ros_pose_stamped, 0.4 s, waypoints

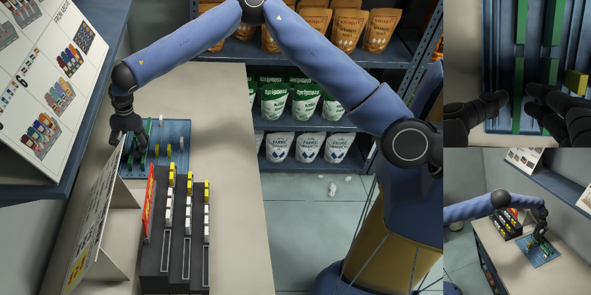R 115 -1090 56, 0 0 -100, -34 94 0, 22, tips 0 -23 177, 15 21 178, -15 21 178. Base. Camera 947 -506 1037, -69 -20 -70, -32 95 5
pose: {position: {x: 0.1150, y: -1.0900, z: 0.0561}, orientation: {x: 0.170, y: -0.985, z: 0.001, w: 0.002}}
gripper: {position: 0.0220}
thumb: {thumb_x: 0.0000, thumb_y: -0.0231, thumb_z: 0.1767}
index: {index_x: 0.0152, index_y: 0.0213, index_z: 0.1779}
middle: {middle_x: -0.0152, middle_y: 0.0214, middle_z: 0.1782}
base: {forward: 0.0000, left: 0.0000, turn_left: 0.000}

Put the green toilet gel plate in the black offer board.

pose: {position: {x: 0.1151, y: -1.0904, z: 0.0560}, orientation: {x: 0.170, y: -0.985, z: 0.002, w: 0.002}}
gripper: {position: 0.0122}
thumb: {thumb_x: 0.0000, thumb_y: -0.0177, thumb_z: 0.1767}
index: {index_x: 0.0152, index_y: 0.0173, index_z: 0.1778}
middle: {middle_x: -0.0152, middle_y: 0.0164, middle_z: 0.1782}
base: {forward: 0.0001, left: 0.0000, turn_left: 0.000}
